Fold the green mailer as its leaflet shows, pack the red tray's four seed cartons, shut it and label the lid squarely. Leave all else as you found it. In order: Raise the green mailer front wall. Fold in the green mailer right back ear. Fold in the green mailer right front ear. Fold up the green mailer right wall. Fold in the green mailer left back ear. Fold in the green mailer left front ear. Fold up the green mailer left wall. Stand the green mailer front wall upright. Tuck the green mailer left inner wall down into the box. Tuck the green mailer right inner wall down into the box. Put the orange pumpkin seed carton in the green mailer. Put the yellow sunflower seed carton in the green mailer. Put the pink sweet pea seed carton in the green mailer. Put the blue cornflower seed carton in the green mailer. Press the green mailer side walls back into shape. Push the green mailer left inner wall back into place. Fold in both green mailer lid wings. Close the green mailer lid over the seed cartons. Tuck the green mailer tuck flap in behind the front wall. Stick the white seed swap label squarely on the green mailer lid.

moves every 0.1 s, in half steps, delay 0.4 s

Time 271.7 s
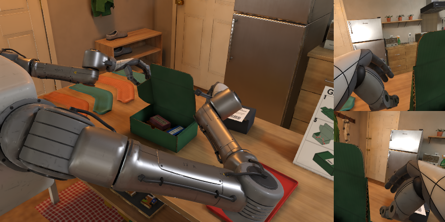C530 R539632496470577557546459579040t514523634i525579635m506579635r489579631e542613358 L477633540564576490440541431039t514477634i525421635m506422635r489421631e342608517

hold
hold
R484500497 L502500482
R472500495 L505500468
R468500495 L504500463
R470500496 L507500468
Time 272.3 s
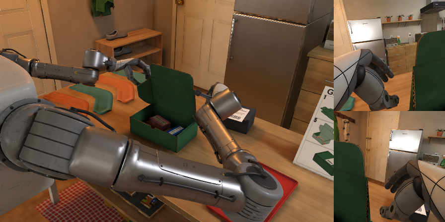C530 R539633496470577557546459579040t514523634i525579635m506579635r489579631e542613359 L478633540564576490440541431039t514477634i525421635m506422635r489421631e342609517

R473500499 L509502474e515508501
R476502502 L512500477
R477500505e497502514 L513500481
R478498507e497502514 L512498483
R482498509 L512498485
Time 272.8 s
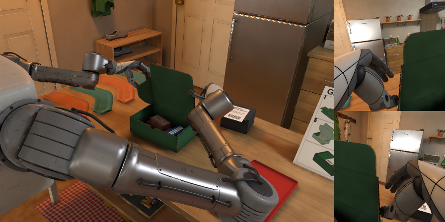C530 R532633495471577557546459579039t514523634i525579635m506579635r489579631e541617358 L479633533564576490440541431039t514477634i525421635m506422635r489421631e343612516

R485500507 L511498487t500500501
R490498503 L507498492
hold
L501498498500498500500t500499500
hold
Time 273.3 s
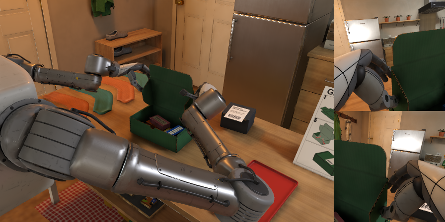C530 R527634497470577557546459579040t514523634i525579635m506579635r489579631e540619361 L482634529564577490440541431040t514478634i525421635m506422635r489421631e346613517

hold
hold
R491504490503500499500 L493506491503500497500
R483512481508500496500 L485512482508500494500
R479518474511500493500 L481518475511500493500t500499499
R480524472514500490500 L482524473512500489500
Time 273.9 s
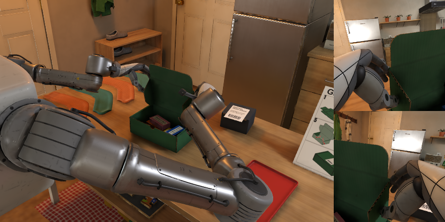C530 R527634498470577557546459579040t514523634i525579635m506579635r489579631e539619361 L483633529564577490441541431040t514478635i525421635m506422635r489421631e347614516

R482530473514500490500 L482530473515500488500
R481536476516500491500 L484534473515500488500
R482538479516500491500t500500501 L485538476515500488500
R486538480514500490500 L488538481514502490500
R489530483502490488500 L488530485512512502500t500501501i500501500
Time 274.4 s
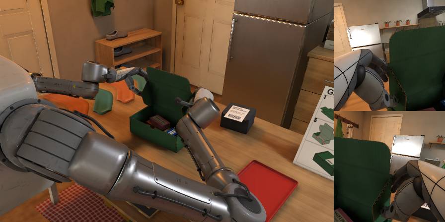C530 R524637493474574562544452576040t514523634i525579635m506579635r489579631e535628356 L480637525567574496443548434038t514476634i525421635m506422635r489421631e344623511

R493520485489480488500 L487518487507520515500i500502500
R496512486481474487500i500498500 L488512492505526523500
R496512486477472488500t500500499 L488512492504528525500m501500500
R498510487477472488500t500501499i500497500 L487510494505528527500
R498508487477474488500 L489508494505526527500i500502500
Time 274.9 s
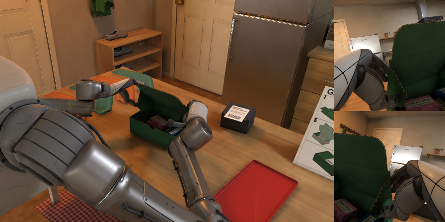C530 R520645488479570569537440571041t514523635i525580635m506579635r489579631e526641349 L476646520572569503444560443040t514477634i525420635m506422635r489421631e339637501

R499508489477474488500 L491508497504526527500i500503500
R499510491477474488500 L492510497504526525500
R501510492479476488500 L494510498505524523500
R500510494482480490500 L494510498504520518500
R502504494i500501500m500498499 L494504498502512511500
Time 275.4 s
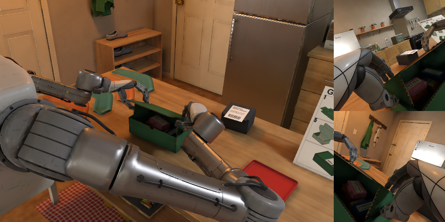C530 R519649485474582551513451586040t514523634i525579636m506579636r489579631e543612352 L474649518556582492423549460040t514477634i525420635m507421635r489421631e338612515

Rm500497499 Li500499500
R497498497498498499500 Li500498500m499503500
Lm499503500
hold
hold
